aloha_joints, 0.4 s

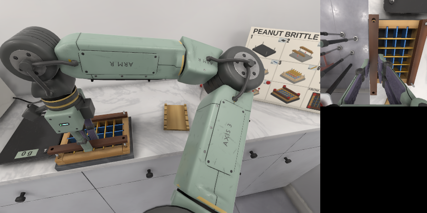R joints 22 111 -62 126 -56 98 2, 442 242 102, 0 0 -100, 94 33 0, 19. Torso joints 614. Base. Head 9 43. Camera 239 12 449, 73 11 -68, 15 -99 0
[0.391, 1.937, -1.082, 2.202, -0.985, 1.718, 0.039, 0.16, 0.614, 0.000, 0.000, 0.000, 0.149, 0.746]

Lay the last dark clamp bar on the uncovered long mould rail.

[0.391, 1.933, -1.089, 2.209, -0.992, 1.711, 0.041, 0.00, 0.614, 0.000, 0.000, 0.000, 0.149, 0.746]
